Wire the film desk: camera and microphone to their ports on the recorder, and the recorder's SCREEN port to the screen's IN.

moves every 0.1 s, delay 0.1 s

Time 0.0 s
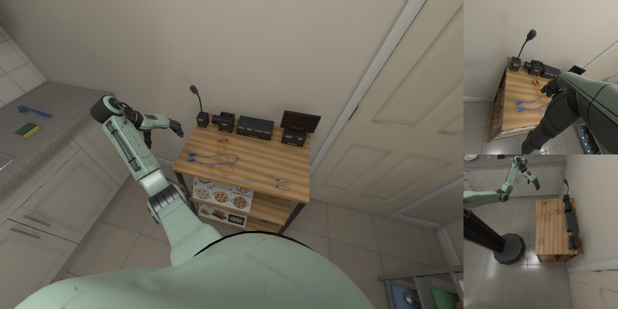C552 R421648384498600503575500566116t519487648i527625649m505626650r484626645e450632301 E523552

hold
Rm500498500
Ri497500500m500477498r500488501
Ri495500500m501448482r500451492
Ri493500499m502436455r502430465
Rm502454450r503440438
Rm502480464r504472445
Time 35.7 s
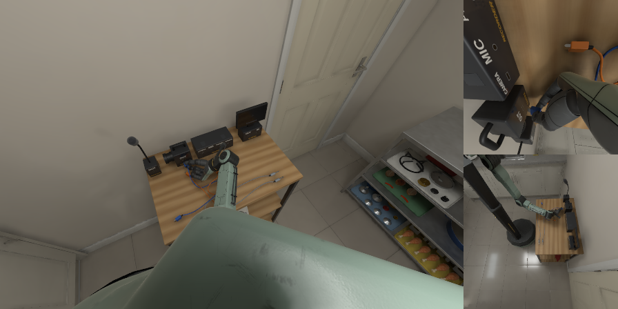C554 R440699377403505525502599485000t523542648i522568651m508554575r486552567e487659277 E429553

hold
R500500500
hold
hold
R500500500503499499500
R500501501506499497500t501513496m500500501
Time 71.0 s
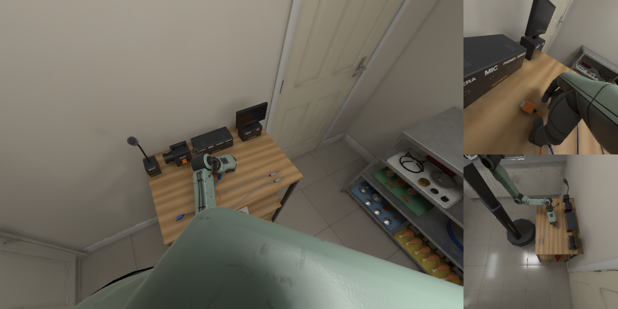C554 R486707377491598515585500552024t522525628i522584630m508553590r487549580e479664264 E429553

Ri501497499m500500499r500500499
Rt501505499i501494498m500499496r500500496
Rt500502500i500498500m500499500r500500501
Rm500500501r500500501
Rt500504500i500497500m500501500r499500500
Rt500500501i500501500m500501501r500500501
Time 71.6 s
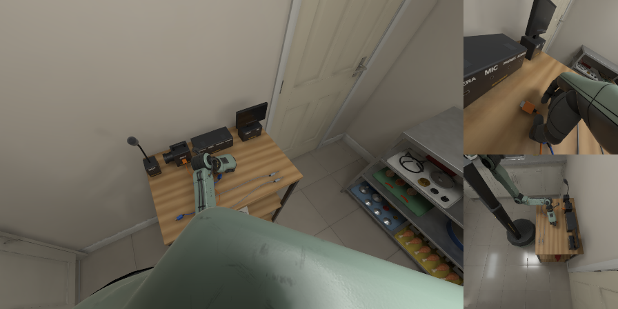C554 R486707377491598515585500552018t523529628i523581630m508552589r487549579e479664265 E429553

Rt500501500i500499500m500500501r500500501
Ri500502501
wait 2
R500498499502500501500
R500495498505500502500
R502493496509500505500
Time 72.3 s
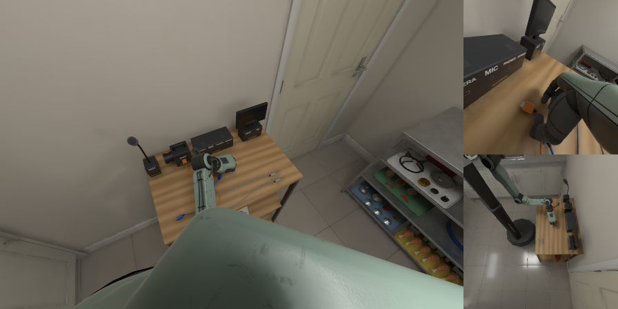C554 R485707377490598516585500552017t523531628i523581631m508552590r486549580e479664264 E429553

R503493495511500507500
R502493495509500506500
R501494497506500503500
R500497499503500502500
hold
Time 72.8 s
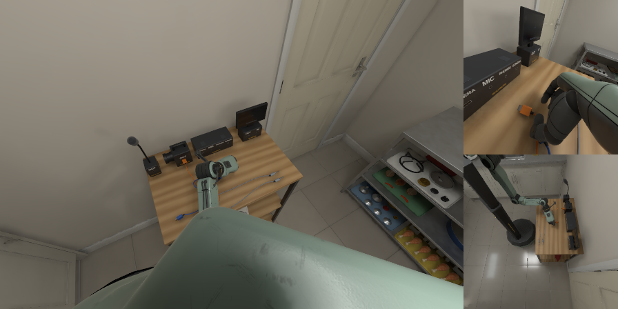C554 R486703376482593531585500552017t523531628i523581631m508552590r486549580e481667255 E429553

hold
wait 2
Rt500497505i498505507
Rt500486516i497518517
Rt501470520i496534518
Rt498464514i499533510
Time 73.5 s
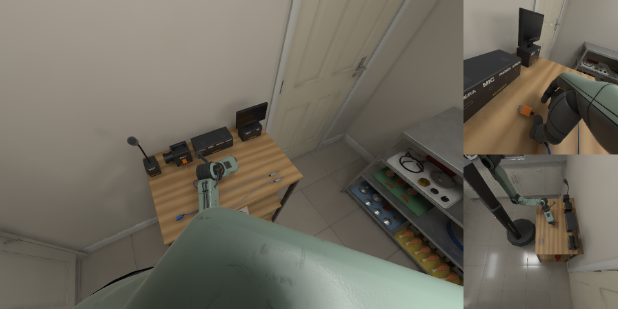C554 R486703375481593531585500552025t523527635i521588640m508552590r486549580e482667254 E429553

Rt497471503i500523500
Rt497485498i501510498
hold
Ri500503499
Rt500499500
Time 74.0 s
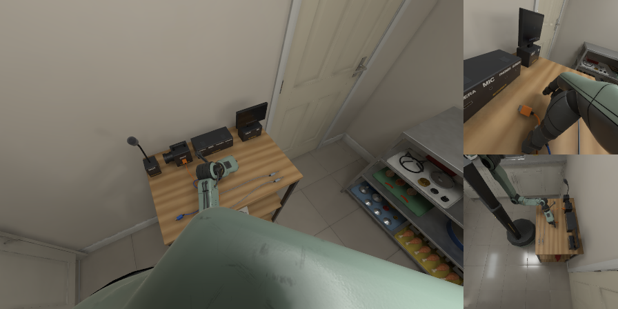C554 R486703375481593531585500552081t520488648i520624649m508552590r486549580e482667254 E429553

hold
hold
R500499500t500502500i500499500
R501499499t500504501i500496501
R501498499501500500500t500512503i500490503m500500498r500500498
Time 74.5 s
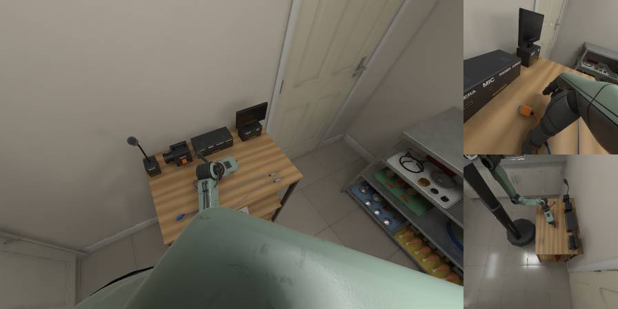C554 R486702375481593531585500552080t520487647i520621650m508552590r486549580e482667254 E429553

Rt500503501i500499500m500501500r500499500
R500499499501500501500t500502500i500501499m500500501r500500501
R500499498501500501500t500499500i500503499m500500501r500500501
R501498498502500501500t500512502i500491502m500500498r500501498
R501498499502500501500t500500499i500499499m499500500r500500499
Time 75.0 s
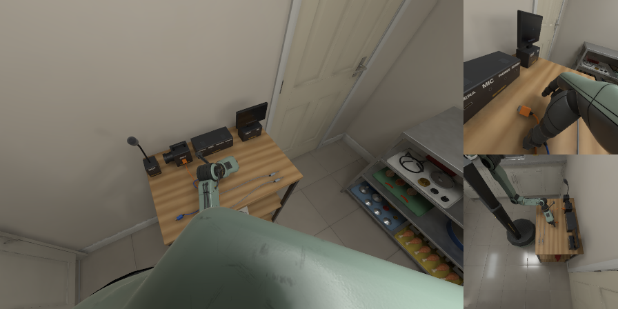C554 R486702375480592533585500552072t520494649i520617650m508553590r486548580e482668253 E429553

R500499498502500501500t500500499i500499499m500500501
R500499498503500502500t500498498i500503498m500500501r500500501
R501499498504500503500t500502499i500497499r500500501
R502498498505500503500t500505500i500495500
R502498498506500503500t499505500i499494500
